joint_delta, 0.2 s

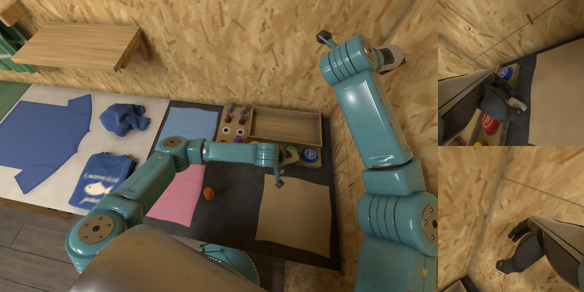R joints 105 -2 -60 53 15 -98 87, 715 -92 403, 49 -1 -87, 59 -73 34, 58, tips 15 10 124, 21 83 126, 4 83 126. L joints 70 16 -75 90 38 -66 42, 546 -22 49, 0 -1 -100, -86 52 -1, 32, tips 15 -23 125, 21 -70 125, 4 -70 125. Torso joints 270. Base. Camera 189 11 781, 38 28 -88, 50 -86 -6

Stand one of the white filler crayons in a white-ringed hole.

R500500500500500500500501t500500500i500500500 L500500500500500500500489t500493500i500505500m501504500 B500500500
